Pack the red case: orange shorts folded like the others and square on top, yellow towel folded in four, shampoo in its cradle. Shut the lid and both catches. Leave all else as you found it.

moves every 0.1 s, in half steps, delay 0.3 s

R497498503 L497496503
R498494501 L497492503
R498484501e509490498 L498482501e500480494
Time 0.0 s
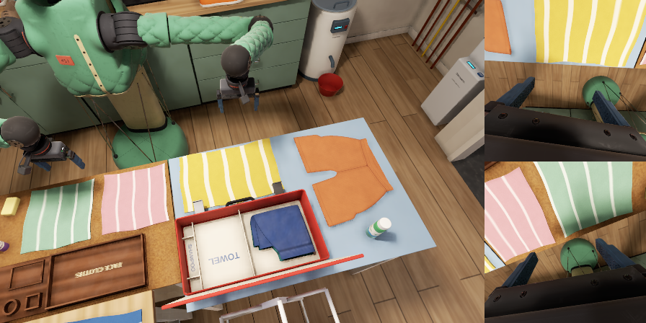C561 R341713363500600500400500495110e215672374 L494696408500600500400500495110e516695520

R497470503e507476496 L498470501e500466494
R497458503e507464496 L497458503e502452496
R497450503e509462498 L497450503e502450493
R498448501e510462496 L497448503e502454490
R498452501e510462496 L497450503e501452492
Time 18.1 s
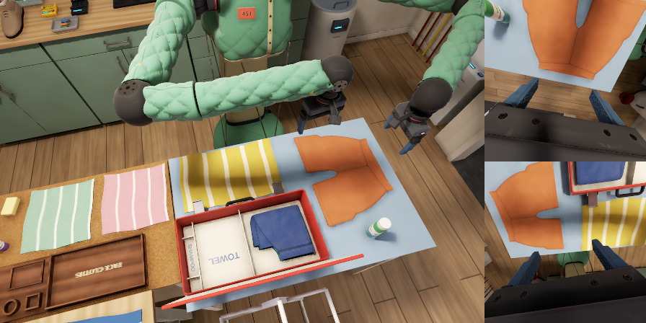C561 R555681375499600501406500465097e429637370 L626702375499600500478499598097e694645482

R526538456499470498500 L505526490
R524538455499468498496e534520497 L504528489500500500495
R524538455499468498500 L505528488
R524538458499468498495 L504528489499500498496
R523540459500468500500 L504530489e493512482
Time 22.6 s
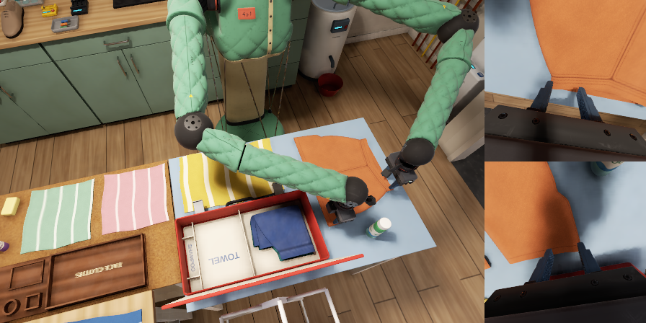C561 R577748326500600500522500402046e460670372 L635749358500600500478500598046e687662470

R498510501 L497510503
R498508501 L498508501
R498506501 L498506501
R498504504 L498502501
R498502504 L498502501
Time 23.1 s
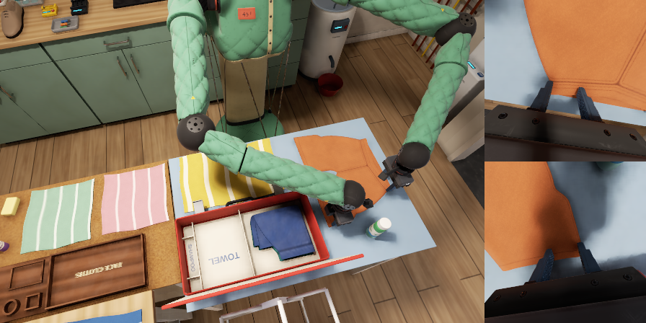C561 R577753326500600500522500402046e461672372 L635754358500600500478500598046e686664470

hold
hold
R497500503500500500496 L498502504500500500496
R497500505500500500492 L497500505500500500492
L498500507
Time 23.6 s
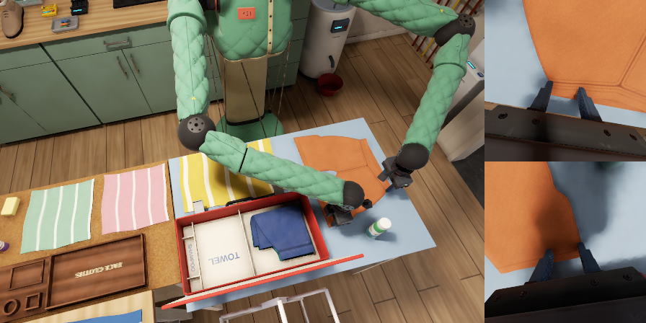C561 R577755326500600500522500402046e461673373 L635755358500600500478500598046e686665469

R497498508500500500490 L498500507500500500493
R497498508 L498500507
R497500508500500500490 L497500508500500500496
R495498507499500498494 L497500508
R495498507499500498493 L497500508500500500496
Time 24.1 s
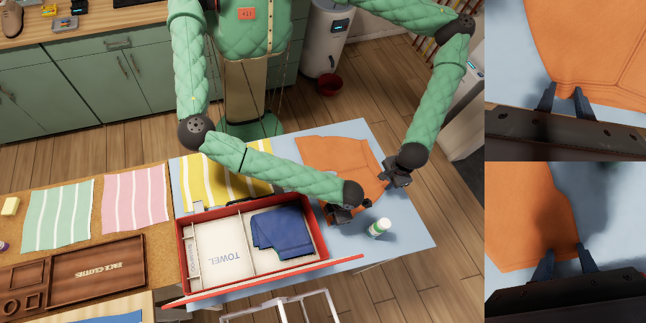C561 R577755327500600500522500402036e461673372 L635755359500600500478500598034e686665470

R495500504500500500500
R497500505500500500496 L495500507500500500496
R495498507 L497500508
R495498507500500500496 L497500508499500498496
R495500507 L497500508e494500487
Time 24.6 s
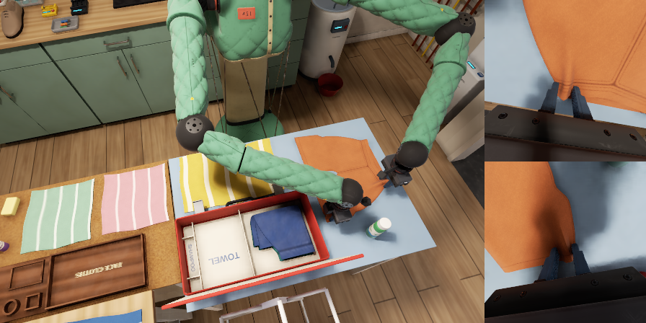C561 R577755328500600500522500402022e460674372 L635755360500600500478500598022e687665471

R495500507500500500496 L497500508500500500496
L497500508
R497500505500500500493 L498500510502500499493
R495498507500500500493 L498500510502500499493
R494500508500500500495 L498500510
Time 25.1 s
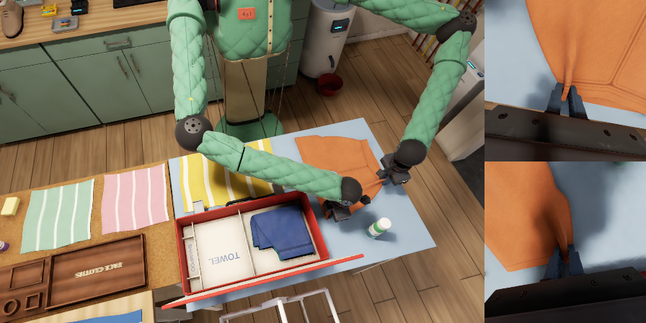C561 R576755329500600500522500402014e459674372 L634755362500600499478501598014e688664472

R494500505500500500495
R497498503500500500495
hold
hold
hold
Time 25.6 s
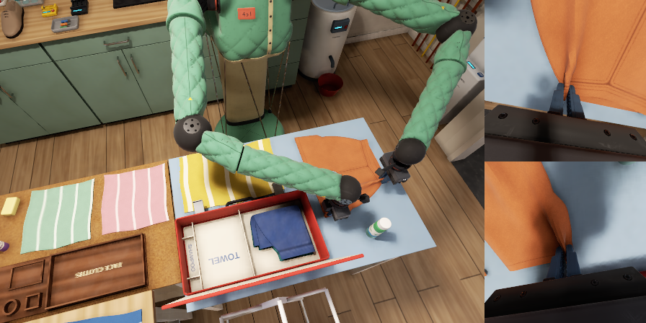C561 R576755331500600500522500402007e458674372 L634755363500600499478501598008e688664472

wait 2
R497488503 L498494504
R497474503e513490499 L498488504
R495466504 L498484507
R495460507 L498480507
R496460511 L498478507
R496458514 L497476508
R493458517 L495476510
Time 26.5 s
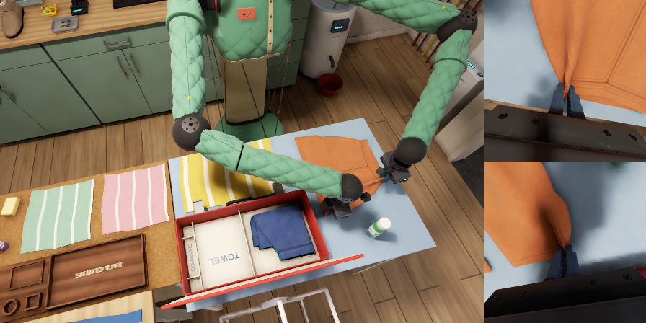C561 R576751331500600500522500402006e457671372 L634753363500600500478500598008e688663473

R493456519 L495476510
R491454524e500482497 L495476512
R491456529497500500500 L496476514497500500500
R491456535494500500500 L496474517494500500500
R489456539494500500500 L494476521493500498500
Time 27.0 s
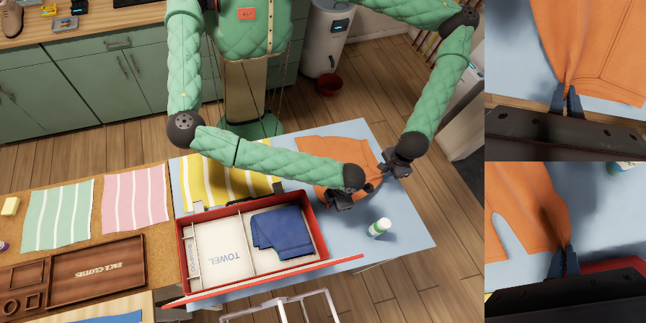C561 R575740335500600500522500402006e454666371 L633748365500600500478500598008e689661475

R487458543493500498500 L491478524492500497500
R488464547490500498500 L493478525490500498500
R487466552487500498500e490482498 L494480527487500498500
R485466556486500496500 L492482528486500496500
R485472558486500496500 L491484529486500496500
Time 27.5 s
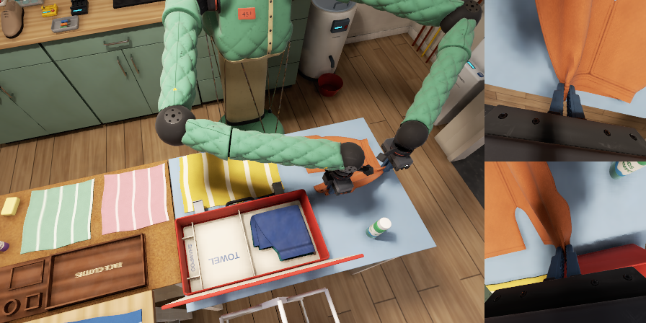C561 R573729344501600495522495402006e448660370 L632742370501600494478506597008e692659481

R485478561485500498500 L491486532485500498500e509496529
R485482561483500496500 L492488531483500496500
R484486564483500496500 L492490531482500495500
R483494565483500496500 L491494532480500496500
R483498563480500496500e503500500 L491496532480500496500
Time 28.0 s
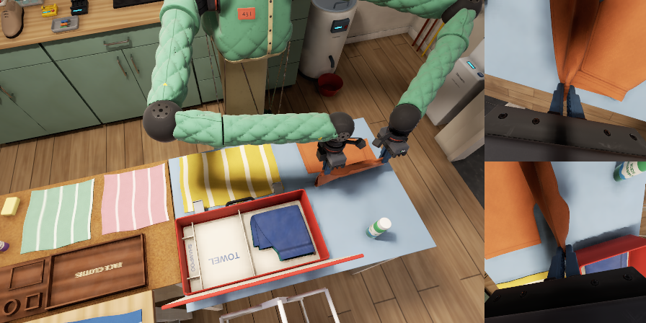C561 R570722359504598481521481404004e441654369 L631738377504598481479519596008e696658491

R484504564480500496490e504500499 L491498532480500496500
R485508561483500496500e507506499 L492500531483500496500
R483516560485500498500 L492504531483500496500
R485516556485500498500 L493504525483500496500
R486524554485500498500 L491510526485500498500
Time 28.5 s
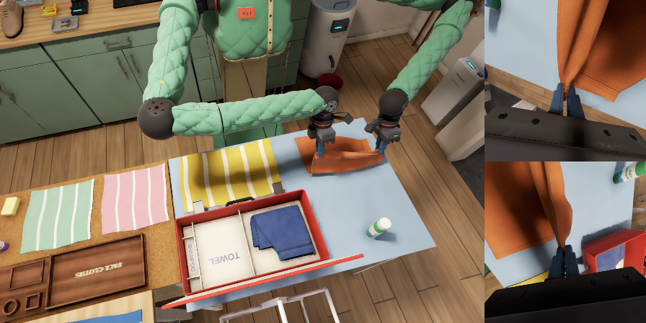C561 R566721376508593464520463409004e439652369 L629737385508593464480537591008e699658503

R487526549485500498500 L493510525486500496500
R488530545487500498500 L494512524489500496500
R489530539489500496500 L494514521489500496500
R489534536490500498500e520522501 L496516517490500498500
R491534532492500499500 L495516515493500498500
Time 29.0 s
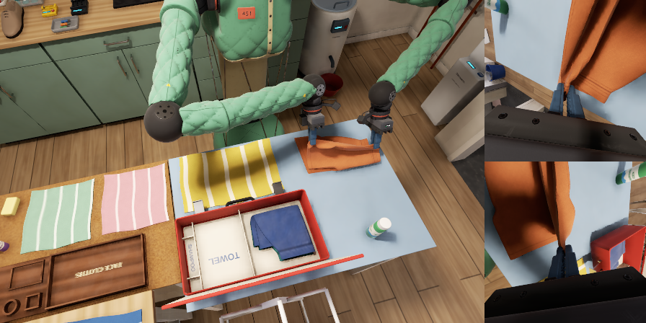C561 R562727391511587451519450416004e442657369 L627740392511586451481550584008e700659512

R492536528 L495514512496500498500
R491536524497500500500 L495516512497500500500
R492536518 L497514508
R493534514 L497514508
R495532512 L498514507
